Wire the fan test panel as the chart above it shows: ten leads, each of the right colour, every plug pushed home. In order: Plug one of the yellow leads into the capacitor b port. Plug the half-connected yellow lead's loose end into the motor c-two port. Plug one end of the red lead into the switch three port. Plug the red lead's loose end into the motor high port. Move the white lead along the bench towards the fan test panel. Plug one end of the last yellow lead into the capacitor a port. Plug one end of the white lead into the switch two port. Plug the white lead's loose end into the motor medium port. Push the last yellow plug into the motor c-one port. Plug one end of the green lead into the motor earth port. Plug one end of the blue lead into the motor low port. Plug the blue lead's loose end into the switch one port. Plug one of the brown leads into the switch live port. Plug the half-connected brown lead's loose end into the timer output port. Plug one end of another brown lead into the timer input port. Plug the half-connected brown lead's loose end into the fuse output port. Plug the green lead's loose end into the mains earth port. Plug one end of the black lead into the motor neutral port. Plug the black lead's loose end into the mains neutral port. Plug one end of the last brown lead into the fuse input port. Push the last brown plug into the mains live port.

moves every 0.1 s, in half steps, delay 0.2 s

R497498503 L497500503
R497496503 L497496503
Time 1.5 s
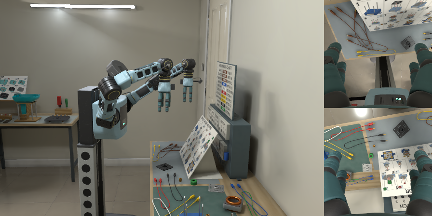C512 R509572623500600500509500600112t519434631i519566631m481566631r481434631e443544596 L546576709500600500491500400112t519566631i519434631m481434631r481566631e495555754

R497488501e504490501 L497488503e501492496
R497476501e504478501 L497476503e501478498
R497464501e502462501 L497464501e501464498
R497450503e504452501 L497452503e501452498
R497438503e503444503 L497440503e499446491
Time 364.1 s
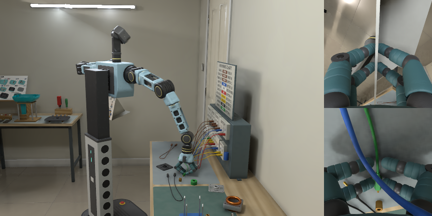C512 R541675637497600493593500463006t519489609i519511609m481512609r481488609e509554659 L385583887480597485577525559000t519504629i519492629m481491630r481503629e339540846

Rt500505500i500495500m500501500r500499500
Rt500505500i500495500
Rt500505500i500495500
Rt500502498i500498498m500498499r500502499
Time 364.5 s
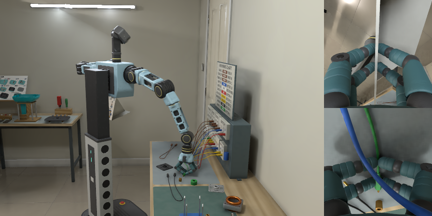C512 R541674637497600493593500463000t519493610i519507610m481512609r481488609e509554659 L385583887480597485577525559000t519504629i519492629m481491630r481503629e339540846

Rt500504496i500494495m500494497r500506497
Ri500493494m500493496r500507496
Rt500504497i500494496m500496498r500504498
hold
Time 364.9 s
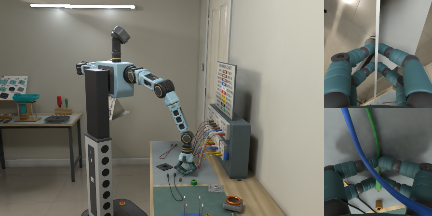C512 R541674637497600493593500463000t519494610i519507610m481510608r481490608e509554659 L385583887480597485577525559000t519504629i519492629m481491630r481503629e339540846

hold
R498490499
R498472499
R499440497
R500408500
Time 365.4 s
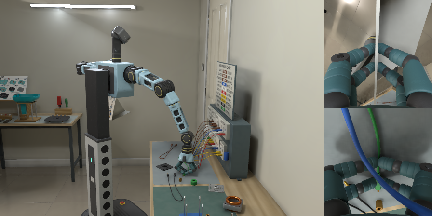C512 R541673637497600492593500463000t519494609i519507610m481510608r481490609e509552659 L385583887480597485577525559000t519504629i519492629m481491630r481503629e339540846

R500374506502506501500
R501354515502516501500
R505352534502536501500
R509364550502554501500
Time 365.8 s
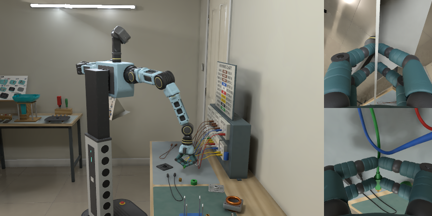C512 R541656637498600493592499460000t519494609i519507609m481510608r481490609e508535657 L385583887480597485577525559000t519504629i519492629m481491630r481503629e339540846

R513388569502574501500
R513410580502588501500
R515430587502598501500e513432545
R513444590502602501500e520444550
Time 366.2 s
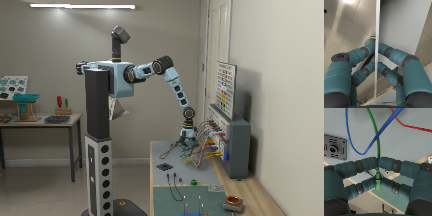C512 R543637647496600494573498431000t519494609i519507609m481510608r481490609e506517660 L385583887480597485577525559000t519504629i519492629m481491630r481503629e339540846

R513454590502606501500e523452553
R511460591502606501500e521456553
R507464590502608501500e520458554
R504468591502608501500e521460559
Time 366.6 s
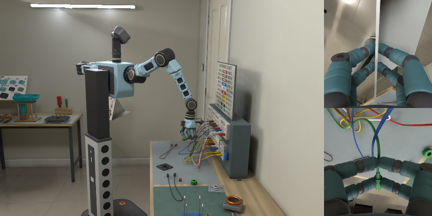C512 R545628661494600497524499403000t519494609i519507609m481510608r481490609e510508669 L385583887480597485577525559000t519504629i519492629m481491630r481503629e339540846

R503472591503608499500e519462563
R500476592503608499500
R496478592503606499500
R496480592502606501500
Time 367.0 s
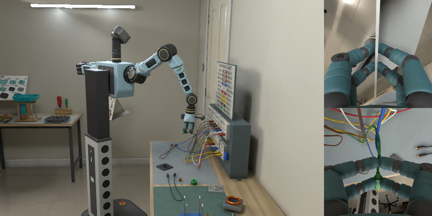C512 R546624676494600501465499406000t519494609i519507609m481510608r481490609e513502679 L385583887480597485577525559000t519504629i519492629m481491630r481503629e339540846

R493480593500606500500
R492482595500608500500e507472567
R489484598500608500500e502474558
R489484598502608501500e497478544
